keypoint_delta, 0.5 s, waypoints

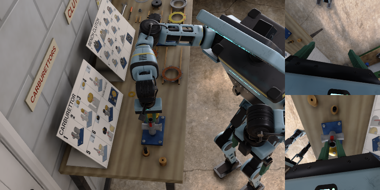R -91 1150 792, 0 100 0, -100 0 3, 23. L 237 952 483, 0 100 0, 54 0 -84, 110. Base. Camera 1286, -9 77 63, 99 11 0

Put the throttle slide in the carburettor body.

R500500500515500500485500500 L500500500 B500500500
